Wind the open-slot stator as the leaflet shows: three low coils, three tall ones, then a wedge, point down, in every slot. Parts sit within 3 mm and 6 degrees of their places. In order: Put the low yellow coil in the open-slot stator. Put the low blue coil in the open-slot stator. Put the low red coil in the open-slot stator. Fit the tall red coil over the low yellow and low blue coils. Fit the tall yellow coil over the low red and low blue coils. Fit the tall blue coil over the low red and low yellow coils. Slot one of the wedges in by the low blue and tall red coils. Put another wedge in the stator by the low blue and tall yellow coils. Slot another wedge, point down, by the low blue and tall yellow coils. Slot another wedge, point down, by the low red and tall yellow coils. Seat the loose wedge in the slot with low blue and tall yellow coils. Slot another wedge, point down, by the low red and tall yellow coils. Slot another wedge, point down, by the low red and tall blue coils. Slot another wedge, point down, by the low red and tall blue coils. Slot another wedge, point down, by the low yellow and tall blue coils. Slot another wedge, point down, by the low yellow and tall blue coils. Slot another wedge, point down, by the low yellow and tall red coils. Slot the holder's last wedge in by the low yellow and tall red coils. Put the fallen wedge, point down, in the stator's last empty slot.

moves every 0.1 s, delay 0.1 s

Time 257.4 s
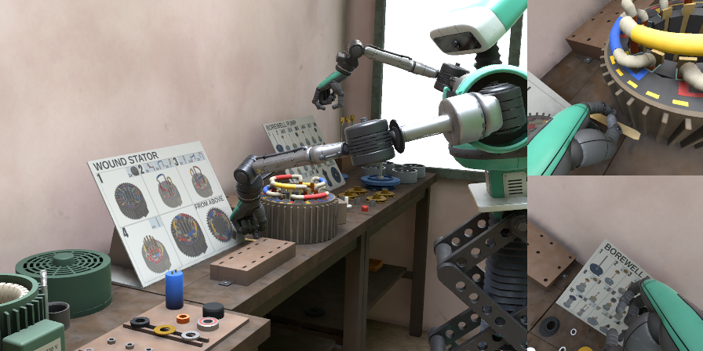C511 R554551798511599494412512545012t518528607i517567607m507543574r490540565l478539559e652523786 L500624663537593496548477415000t533422594i529390621m505460564r490463559l478463554e558551599

L502499495
L503498493499500500500
L502498491498500500500
L500498490498501499500
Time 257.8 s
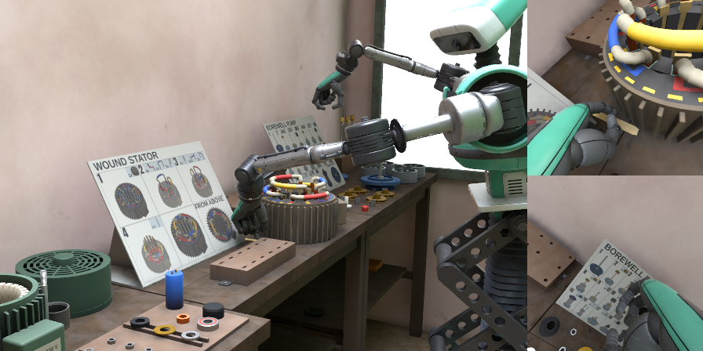C511 R554551798511599494412512545012t518528607i517567607m507543574r490540565l478539559e652523786 L501624661537593494548476415000t533422594i529390621m505460564r490463559l478463554e558551597

L500499490498501499500
L501499490
L502499491498500500500
L501498490498500499500
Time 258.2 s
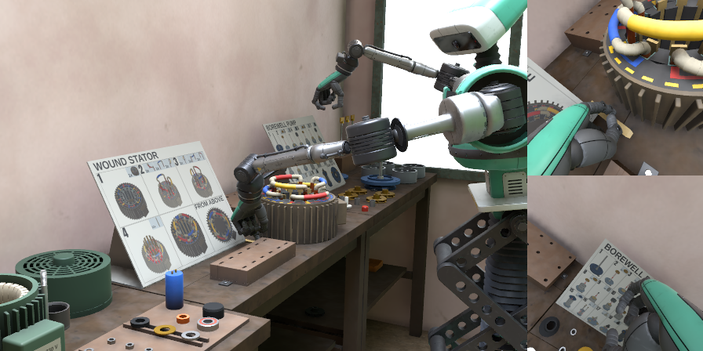C511 R554551798511599494412512545012t518528607i517567607m507543574r490540565l478539559e652523786 L501623657538592492547473416000t533422594i529390621m505460564r490463559l478463554e558550595

L500498490498501499500
L498499490498501499500
L498499491
L498499492498500500500
